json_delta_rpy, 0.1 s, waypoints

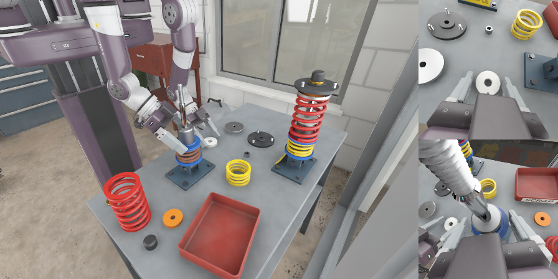R 441 39 131, 60 36 -72, 52 -86 0, 89. L 386 199 18, 71 2 -71, 3 -100 0, 67. Base. Camera 838 -279 479, -57 59 -57, 74 67 -4

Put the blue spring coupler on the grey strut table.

{"right": {"rotation": {"roll": 0.1, "pitch": 0.0, "yaw": 0.0}, "grip": 0.74}, "left": {"position": {"x": 0.0, "y": 0.0, "z": -2.0}, "rotation": {"roll": 0.1, "pitch": 0.2, "yaw": -0.1}}, "base": {"forward": 0.0, "left": -0.1, "turn_left": 0.0}}
